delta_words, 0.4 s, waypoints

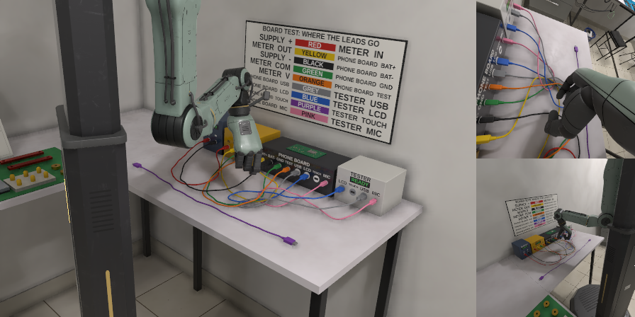R 45 557 1316, -6 93 36, 30 36 -88, 19, tips 22 30 129, 23 83 130, 8 53 89, -13 48 80. Base. Camera 643, 1 38 93, 100 -3 0

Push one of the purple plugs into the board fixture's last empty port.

R right 69 down 6 near 132 tipnear 2 cw 12 tipleft 4 open 1t500500500i500500500m500500500r500500499 B500500500
